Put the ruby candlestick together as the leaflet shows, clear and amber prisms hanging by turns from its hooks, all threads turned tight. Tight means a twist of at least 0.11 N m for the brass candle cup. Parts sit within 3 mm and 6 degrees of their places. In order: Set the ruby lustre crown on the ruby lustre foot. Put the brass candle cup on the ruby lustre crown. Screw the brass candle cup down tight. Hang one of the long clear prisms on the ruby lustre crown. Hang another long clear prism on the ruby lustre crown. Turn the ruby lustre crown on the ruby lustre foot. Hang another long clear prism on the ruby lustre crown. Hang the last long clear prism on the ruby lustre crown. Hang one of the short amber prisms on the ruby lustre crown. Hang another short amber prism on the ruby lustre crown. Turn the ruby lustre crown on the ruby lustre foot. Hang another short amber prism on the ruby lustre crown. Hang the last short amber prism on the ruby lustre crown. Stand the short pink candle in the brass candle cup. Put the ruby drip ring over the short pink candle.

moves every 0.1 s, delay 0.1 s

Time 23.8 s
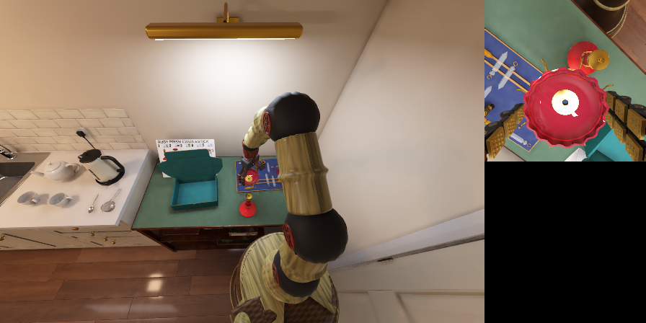C551 R510701385501600500430501429115e524551320

hold
hold
hold
hold
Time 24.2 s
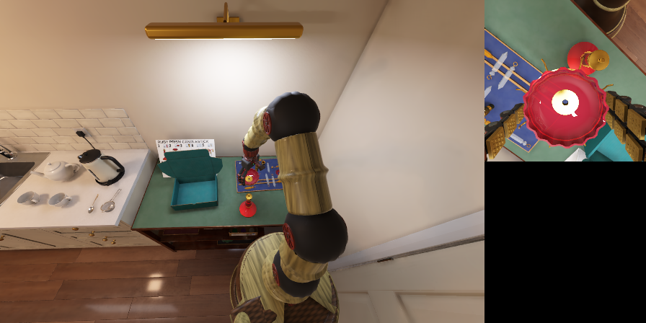C551 R510701385500600500430500429115e524551320

R501498499
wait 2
R501498494
R501498489
R500498482
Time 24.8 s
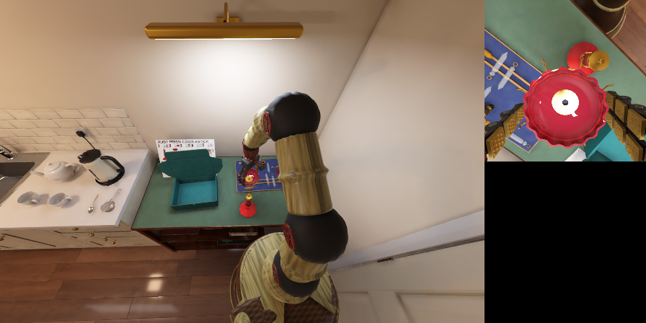C551 R510701384501600500430500429115e525551319

R500498477
R500498470
R501498466
R501499468
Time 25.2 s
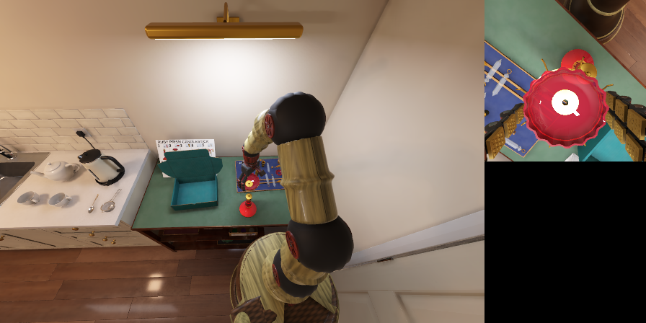C551 R510701375501600500430501429115e525548313

R501501473
R501503480
R501504487
R501504494
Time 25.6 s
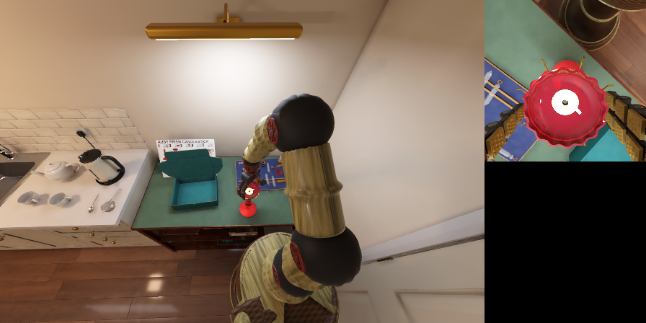C551 R510702364501600500430501429115e525546308

R501505497
R501505499
R501504499
R501503499
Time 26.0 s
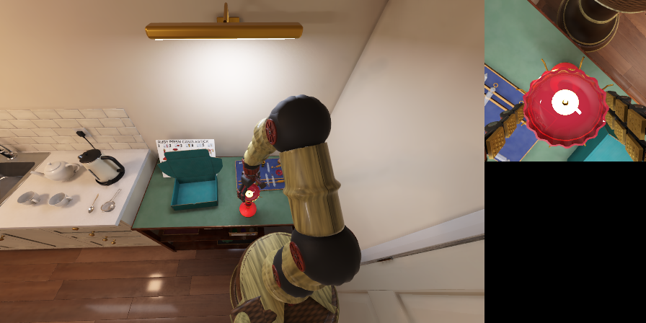C551 R510705362501600500430500429115e524547309

R501504499
R501505499
R501506499
R501506499
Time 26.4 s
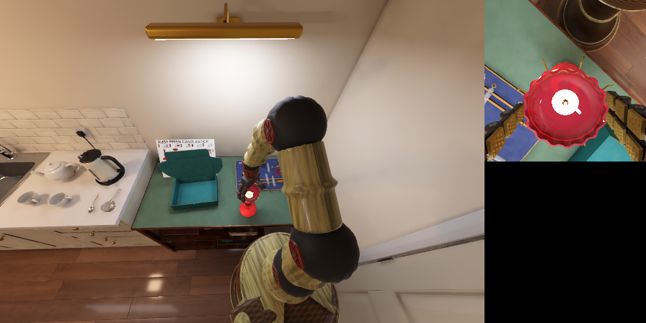C551 R510708362500600500430500429115e524548311

R501504500
R501502500
R501501499
hold
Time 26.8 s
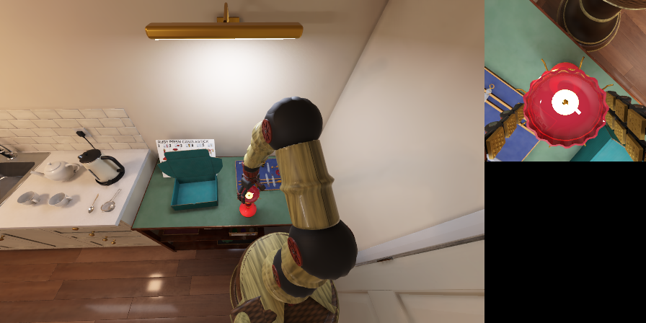C551 R510710362500600500430500429115e523550313

hold
R501501499500500501517
hold
hold
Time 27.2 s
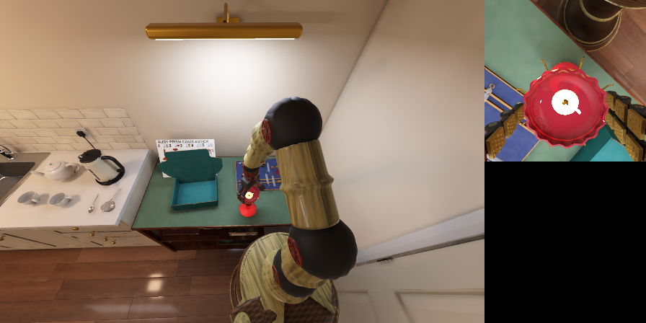C551 R510710363500600501430501429115e523550314

R501501499499500500500
hold
hold
hold
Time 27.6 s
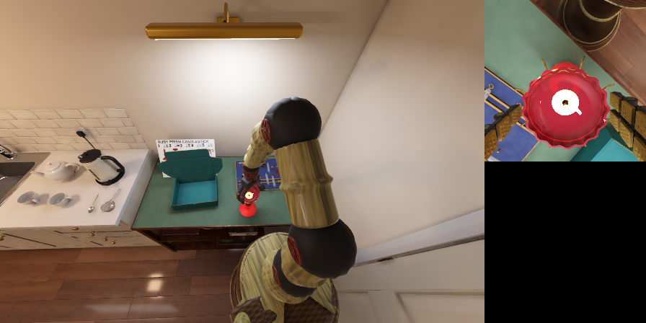C551 R510711362500600500430500429129e523550314

R502498498
hold
hold
hold
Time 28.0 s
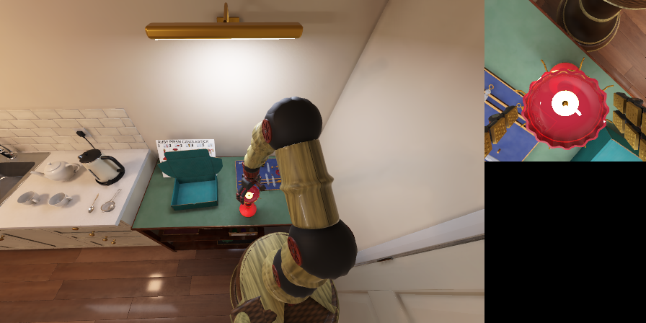C551 R510711362500600500430500429132e523550314

hold
hold
R501499499
hold
R501499500
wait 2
R501495499
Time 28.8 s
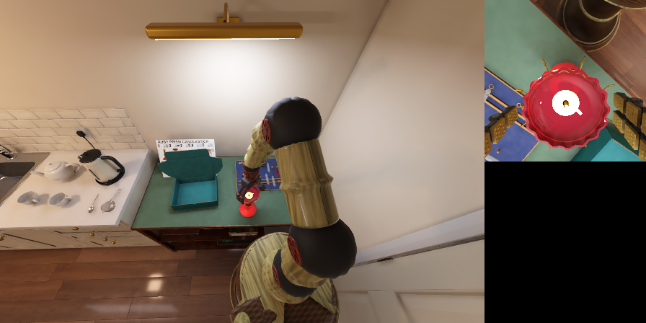C551 R510711362500600500430500429132e523550314

R501490499500500500492
R502484503
R504480508500500500481
R507478517500499500500
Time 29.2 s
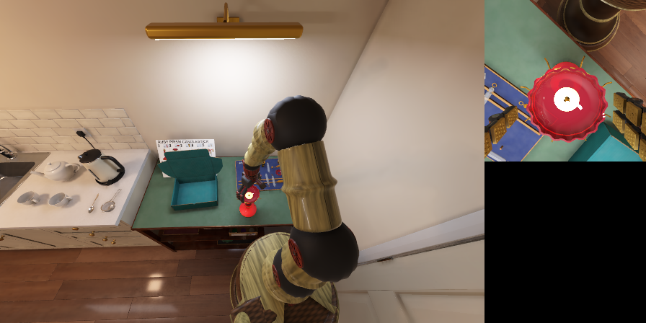C551 R510706364500600500430500429132e524549312

R510480526500498500469
R514485536500498500500
R517491543500498500463
R518497546500497500500
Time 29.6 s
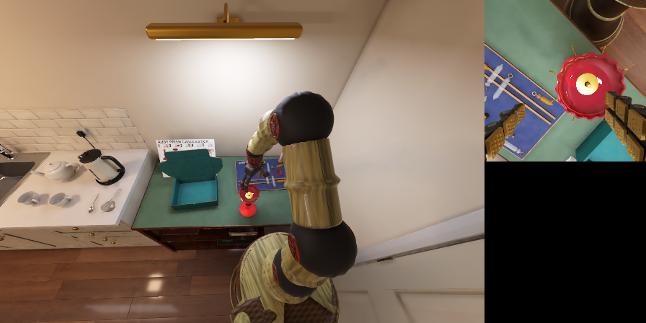C551 R515699377500600500432500427112e527547313

R518502546501496500466
R517506545501496500500
R517511543501497500472
R516516542501497499500
